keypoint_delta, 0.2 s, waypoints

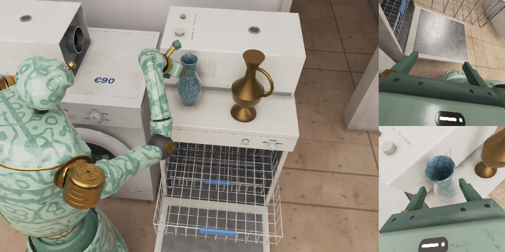R -25 888 1029, 47 65 60, 78 1 -63, 81. L -315 1397 811, 74 61 -28, -22 -17 -96, 110. Camera 1420, 0 77 64, 100 -1 0

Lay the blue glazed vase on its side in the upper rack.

R519520520503500501501500499 L499501499501499501501499501
